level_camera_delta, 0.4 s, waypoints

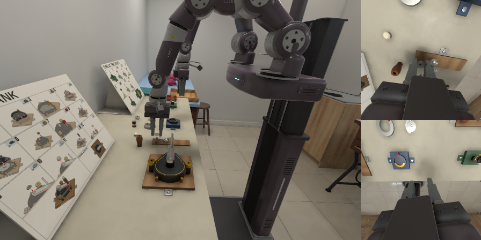R 19 231 935, 0 100 0, -20 0 98, 34. L -74 340 668, -1 100 0, 100 1 2, 21. Base. Camera 387, 3 38 92, 100 -7 0

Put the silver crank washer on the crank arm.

R500500500500500500500 L511415470500475500496 B500500500
